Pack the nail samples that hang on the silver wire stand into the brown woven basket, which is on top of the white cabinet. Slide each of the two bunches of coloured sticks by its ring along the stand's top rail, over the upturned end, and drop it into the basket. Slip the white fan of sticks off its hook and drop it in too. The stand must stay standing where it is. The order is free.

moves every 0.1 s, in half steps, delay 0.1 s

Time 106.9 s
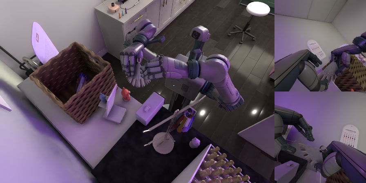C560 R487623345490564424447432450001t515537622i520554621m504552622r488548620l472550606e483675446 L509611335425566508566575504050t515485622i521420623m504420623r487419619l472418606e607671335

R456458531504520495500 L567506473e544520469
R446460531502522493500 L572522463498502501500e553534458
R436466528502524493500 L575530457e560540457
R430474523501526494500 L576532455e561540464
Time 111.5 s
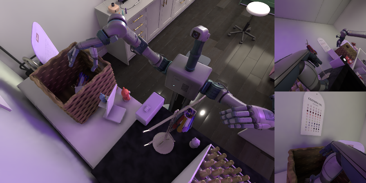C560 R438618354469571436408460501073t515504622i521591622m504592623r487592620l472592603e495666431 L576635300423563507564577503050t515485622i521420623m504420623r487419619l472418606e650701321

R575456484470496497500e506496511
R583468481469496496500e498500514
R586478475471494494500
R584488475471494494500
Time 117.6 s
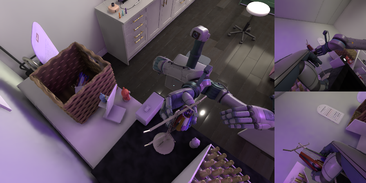C560 R525603288500476403400491502045t516514622i521575623m504574623r488574619l472576607e527672395 L576635300423563507564577503050t515485622i521420623m504420623r487419619l472418606e650701321

R519492516500494500500
R521492514500494500500t497516497l502498500
R522492513500494500500
R522492513500494500500
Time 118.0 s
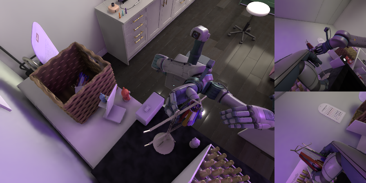C560 R530601291504476403400491498045t516514622i521575623m504574623r488574619l473576607e525670397 L576635300423563507564577503050t515485622i521420623m504420623r487419619l472418606e650701321

R522494513500494500500
R522494513
R525496514500498500500
R526498515
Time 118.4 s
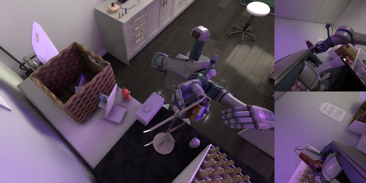C560 R535600294507476403401491495045t516514622i521575623m504574623r488574619l473576607e525669399 L575635300423563507564577503050t515485622i521420623m504420623r487419619l472418606e650701321

R530498517
R532498519e506496505
R529500518t499516497l500497500
R524500515
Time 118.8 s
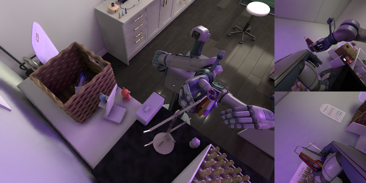C560 R541600298507476403401491495045t516514622i521575623m504574623r488574619l472576607e526667401 L576635300423563507564577503050t515485622i521420623m504420623r487419619l472418606e650701321

R512500509
R504500502l501496500
hold
hold
R493500508503500500500l501496501
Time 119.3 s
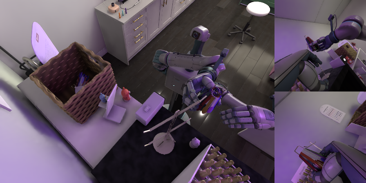C560 R543599299507476403401491495045t516514622i521574623m504574623r488574619l472575607e527667401 L576635300423563507564577503050t515485622i521420623m504420623r487419619l472418606e650701321

R483500518
R467500532507502502500
R451502544514504505500t498517497l501500500
R438500554518504507500
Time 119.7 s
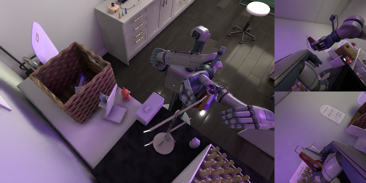C560 R538600304506480402401490496045t517514622i521574623m504574623r488574619l472574608e519665407 L576635300423563507564577503050t515485622i521420623m504420623r487419619l472418606e650701321

R429500555520506507500
R422502556524506509500
R418502554527508510500
R416502551530508510500e462502539
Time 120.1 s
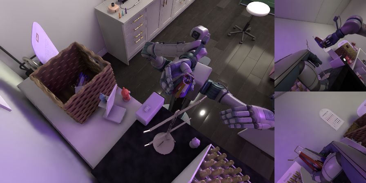C560 R522601316503497400401484498045t516514622i521574623m504574623r488574619l472576607e507663419 L576635300423563507564577503050t515485622i521420623m504420623r487419619l472418606e650701321

R412502549530510510500
R409502548530510510500
R406500548532510509500
R408502547532510509500
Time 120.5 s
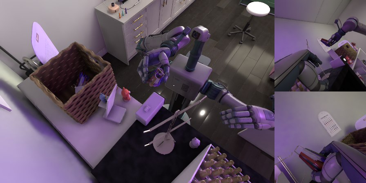C560 R502602327495519402403477500045t516514622i521574623m504574623r488574619l472576607e501664426 L575635300423563507564577503050t515485622i521420623m504420623r487419619l472418606e650701321

R411502544530510510500
R416502541529510508500
R417504539528510507500
R416508538528510507500
